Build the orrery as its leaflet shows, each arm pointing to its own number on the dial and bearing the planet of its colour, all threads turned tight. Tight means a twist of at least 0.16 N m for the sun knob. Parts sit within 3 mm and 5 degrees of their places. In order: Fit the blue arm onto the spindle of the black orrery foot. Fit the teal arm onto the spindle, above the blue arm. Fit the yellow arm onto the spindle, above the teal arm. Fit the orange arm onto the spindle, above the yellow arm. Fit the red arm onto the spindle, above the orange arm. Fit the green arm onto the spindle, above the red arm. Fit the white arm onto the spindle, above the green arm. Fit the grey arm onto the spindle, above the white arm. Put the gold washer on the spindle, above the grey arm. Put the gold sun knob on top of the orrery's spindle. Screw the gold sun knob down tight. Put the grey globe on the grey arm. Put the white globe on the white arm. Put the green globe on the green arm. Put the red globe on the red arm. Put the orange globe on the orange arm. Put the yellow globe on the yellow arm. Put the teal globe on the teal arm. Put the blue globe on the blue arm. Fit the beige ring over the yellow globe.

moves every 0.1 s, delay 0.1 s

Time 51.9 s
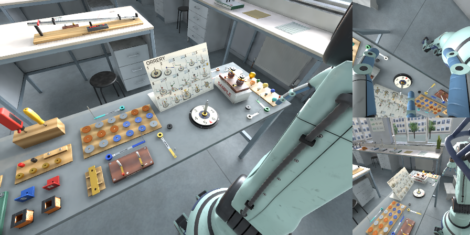C551 R609591332500600500416500446142t500418647i571541647m429541647e545504277

hold
B502498499
B509492496
B517484492
B525477489
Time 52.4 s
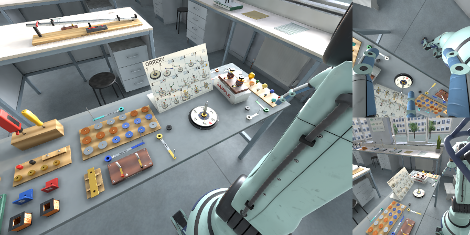C550 R609591332500600501416500446142t500418647i571541647m429541647e545504277

B530472486
B533468484
B534468484
B532470486
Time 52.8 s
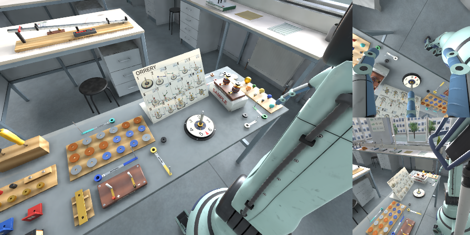C551 R609591332500600500416500446142t500418647i571541647m429541647e545504274

B527475488
B521481490
B514487493
hold
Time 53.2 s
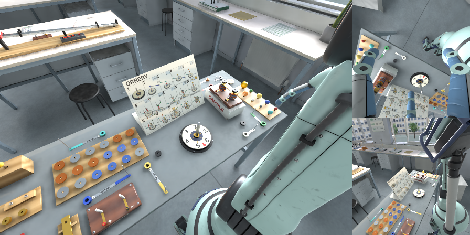C551 R609591332500600500416500446142t500418647i571541647m429541647e545504275

hold
hold
hold
hold
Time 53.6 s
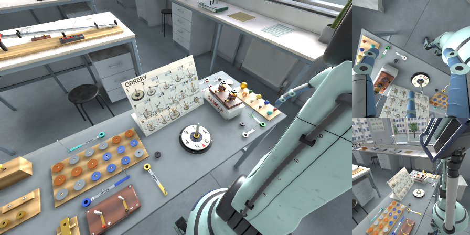C551 R609591332500600500416500446142t500418647i571541647m429541647e545504277

hold
hold
hold
R489501503500501500500t500512500i490494500m510494500
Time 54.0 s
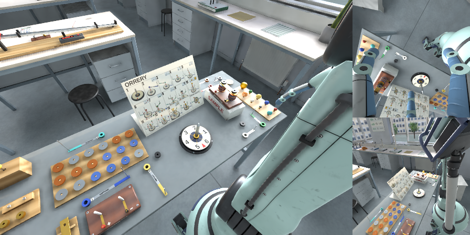C551 R609591332500600500416500446142t500418647i571541647m429541647e545504277

R476503507500502500500
R462505510500503500500t500511499i491495499m509495499
R451507511501503500500t500507499i491495499m509495499
R445507511501503501500t500506500i490495500m510495500
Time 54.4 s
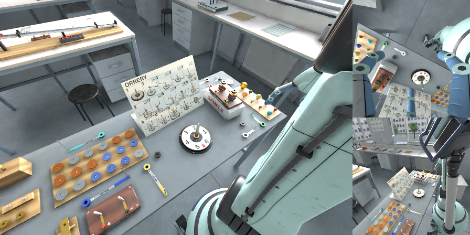C551 R593593336500600500414500449119t500432646i559534647m441534647e539503272

R441508510501503501500t500505500i489494500m510494500
R441509509501503501500t500506500i489494500m511494500
R441509507t500507500i490494500m510494500
R440509506501502501500t500508500i490494500m510494500
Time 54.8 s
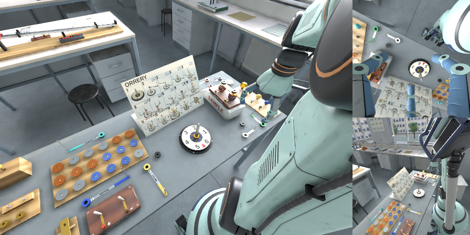C551 R570596339500600501412501453098t500439646i547527647m453527647e535503266

R440510504501502502500t500508500i490494500m510494500
R440510502501502502500t500509500i490494500m510494500
R441510500501502502500t500509500i490494500m510494500
R441511498501502502500t500510500i490494500m510494500
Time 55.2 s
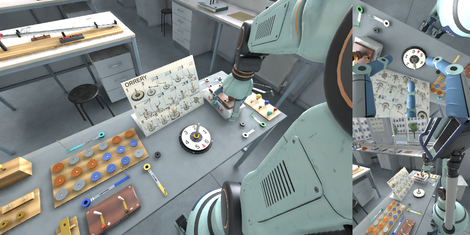C551 R544601341500600501411501455073t500449647i536521647m464521647e535503261

R440511495500502502500t500512500i490494500m511494500
R440512493500503502500t500512500i494497500m506497500
R440512491501503502500t500512500i495497500m505497500
R441512489501503502500t500512500i497498500m503498500
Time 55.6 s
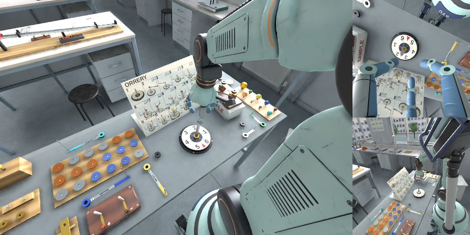C551 R518606338500600502409501459048t500463647i526515647m474515647e537503261

R442513487500504502500t500503499i494496498m507496498
R443513485500504502500t500512495i481489491m519489491
R443514483500504502500t500504499i495497498m505497498
R444515479500505503500t500512497i489494495m511494495
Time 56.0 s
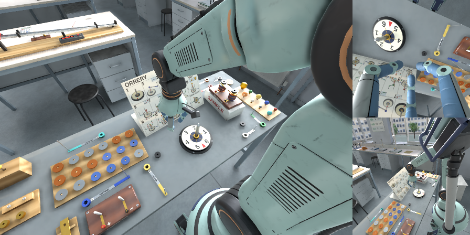C551 R493611332500600503407501464022t500475644i514508643m486508643e536503268

R444515478500506503500t500496502i507504504m493504504
R446515476500506502500t500497502i509506504m490505504
R446516474500506502500
R447516472500507502500
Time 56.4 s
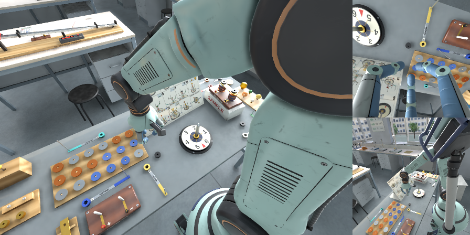C551 R466619320498600504404500473032t500474646i520512646m480511646e525506276

R448517470500507502500
R450518468500507502500
R451519467500508502500
R453520466499508502500
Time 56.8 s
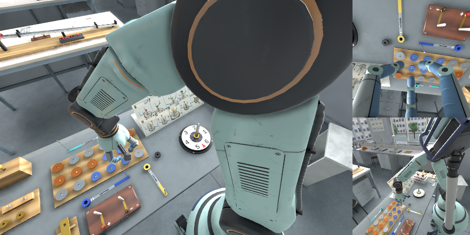C551 R447625308498600505401499483036t500474646i522513646m477513646e514509279

R455521465499508502500
R455523463500509502500
R457524463500509502500
R459527462499508502500
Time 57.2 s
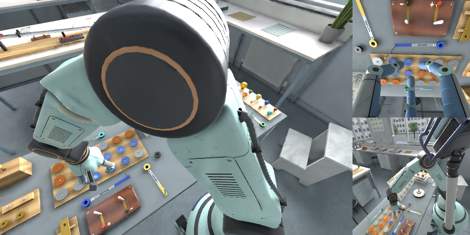C551 R425636290497600505400498498036t500474646i522513646m477513646e493518277

R461530463499508502500
R467534468500507502500
R473536473500506501500
R483531482499504501500
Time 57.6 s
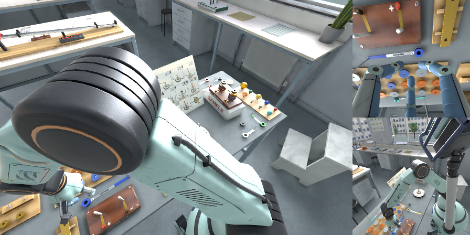C551 R412648277497600506400497507036t500474646i522513646m477513646e481526273

R492524492
R498514498
hold
R500500500
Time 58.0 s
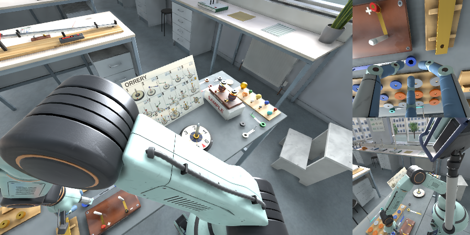C551 R409657274496600505401496510036t500474646i522513646m477513646e473533271

hold
R500501500
R500507501500501500500
R500514501
R499517501
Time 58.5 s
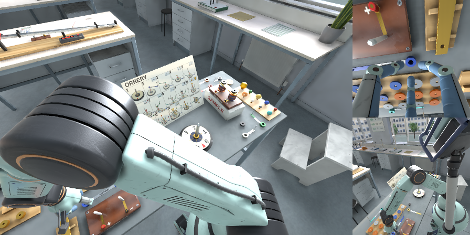C551 R409658274496600505401496510036t500474646i522513646m477513646e473534271

R499518500
R500515500
R500510500
R500505500
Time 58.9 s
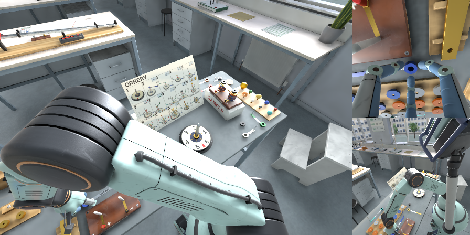C551 R408665274497600505401496510036t500474646i522513646m477513646e469538272

hold
Rt500504500i497497500m504498500
hold
R500501500i496497500m504498500
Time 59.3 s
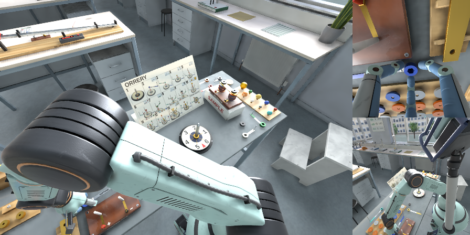C551 R408666274496600505401496510035t500475646i522513646m478512646e469538272

Rt500504500i496498500m504498500
Ri496498500m504498500
Rt500499500i499500499m502500499
Rt500506497i490495495m510494495
Rt500514493i481490489m519489489
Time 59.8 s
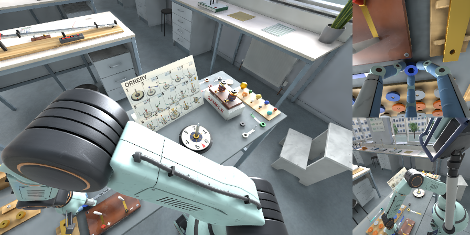C551 R408666274496600505401496510027t500478647i519511647m481511647e469538272

R500500500t500519491i476487486m524487486
R500496500
R500491500t500517492i478487487
R500485500m522487486
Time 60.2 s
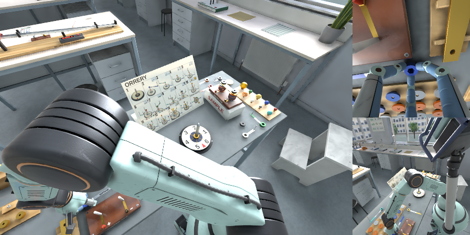C551 R409665274496600505401496510024t500480645i517510645m483510646e470537272

R500481500
R500482500
R500485500
R500492500
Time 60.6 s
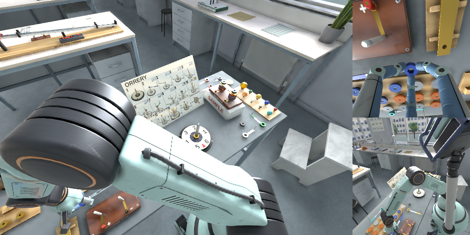C551 R408658274496600505401496511024t500480646i517509645m483510646e473533271

hold
hold
R503490502
R509479506500499500500
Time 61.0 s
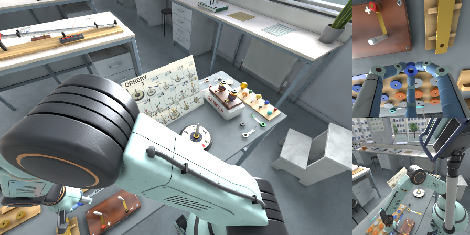C551 R409656274496600505401496510024t500480646i517509645m483510646e474533271

R520473513500498500500
R531471520500496499500
R539473525500496499500
R544476528500496499500
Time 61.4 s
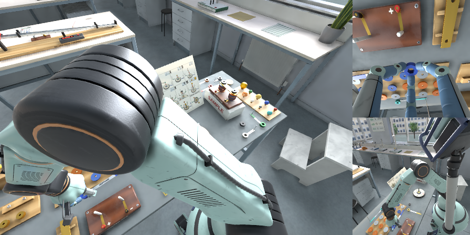C551 R419644281496600505400496506024t500480646i517509645m483510646e488521275

R547480530501496498500
R547483531501496498500
R547485530500497499500
R548486530500498499500
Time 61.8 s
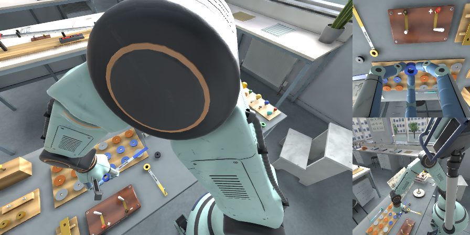C551 R437636292496600505400496501024t500479646i517509645m483510646e501514277

R549487532
R549489532500500498500
R549490531500501498500
R549490531501502498500
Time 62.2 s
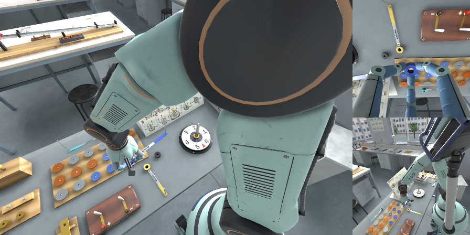C551 R460630307496600504400497499024t500479646i517509645m483510646e521507277

R549491532501503498500
R549492532500504498500
R550493532500504499500i478488487m521486487
R549494532501505499500
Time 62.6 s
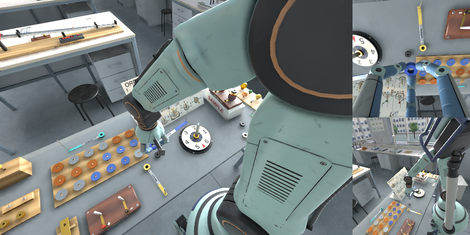C551 R479627319497600504400497503024t500479646i517509645m483510646e529505275

R549494532501505498500
R549495532501505498500
R550496532500505498500
R550498532500505498500
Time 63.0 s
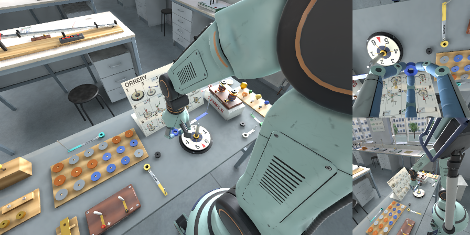C551 R500624333498600504401497510024t500479646i517509645m483509646e533504273

R547500531501504499500
R542501528501504499500
R531504520
R520506513
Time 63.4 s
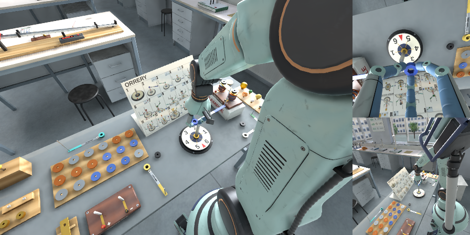C551 R522624347498600504401497517024t500479646i517509645m483509646e534505279

R510505507
hold
hold
R500500500500501499500
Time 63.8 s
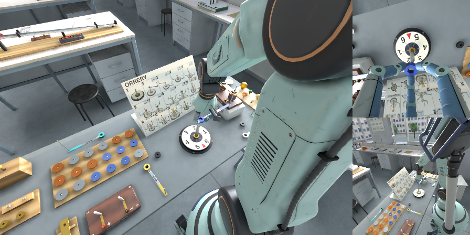C551 R526626349499600504401498517024t500479646i517509645m483509646e534505281

hold
hold
R498508502
R496517503
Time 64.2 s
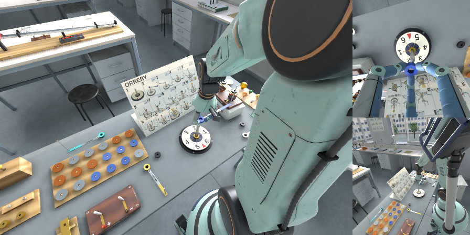C551 R526626349499600504402499518024t500479646i517509645m483509646e534505281

R497521503500499500500
R498520501
R499520500
R500521499t500518491i479488488m521488487
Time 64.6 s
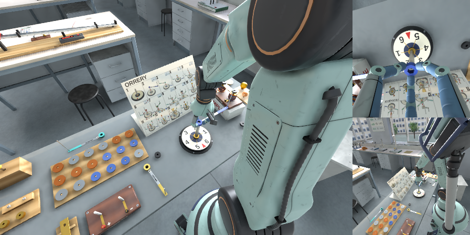C551 R525635350500600504401499517024t500479646i517509645m483509646e532508290

R500529500
R500538501
R500538501
R499532500
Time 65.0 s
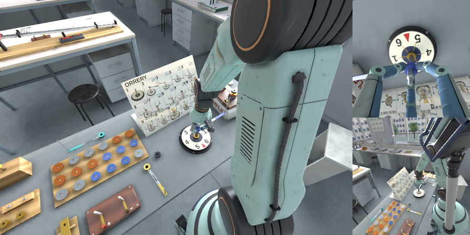C551 R525649350500600504401499517024t500480646i517509646m483509645e530514302

R499523500
R500516500
hold
R500502500
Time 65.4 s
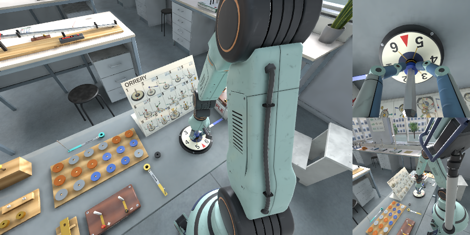C551 R525658350500600504401499517024t500479646i517509646m483509645e529518309

hold
hold
R499500501500503500500
R499500501500505500500
